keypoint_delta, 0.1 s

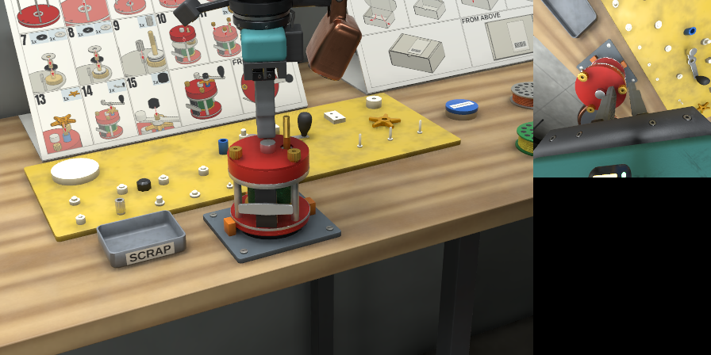R -14 394 920, 0 100 0, -5 0 100, 23. Base. Camera 515, -1 45 89, 100 3 0

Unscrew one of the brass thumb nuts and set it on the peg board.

R501505500 B500500500
